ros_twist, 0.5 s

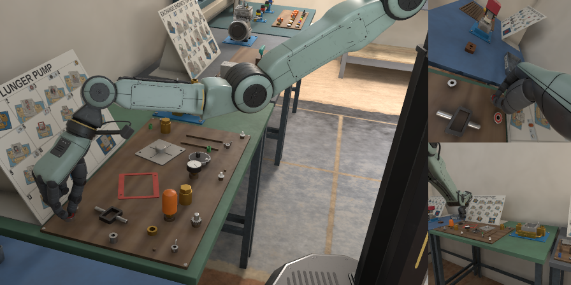R 791 311 848, 0 0 -100, 58 81 0, 0, tips 20 47 147, 23 68 149, 8 54 77, -14 51 69. Base. Camera 496 1088 1458, -2 -88 -48, -100 -1 6

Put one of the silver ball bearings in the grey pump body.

twist: {linear: {x: -0.002, y: -0.014, z: 0.041}, angular: {x: 0.00, y: 0.00, z: 0.00}}
gripper: {position: 0.000}
thumb: {thumb_x: 0.000, thumb_y: 0.000, thumb_z: 0.000}
index: {index_x: 0.000, index_y: 0.000, index_z: 0.000}
middle: {middle_x: 0.000, middle_y: 0.000, middle_z: 0.000}
ring: {ring_x: 0.000, ring_y: 0.000, ring_z: 0.000}
cmd_vel: {linear: {x: 0.000, y: 0.000}, angular: {z: 0.000}}
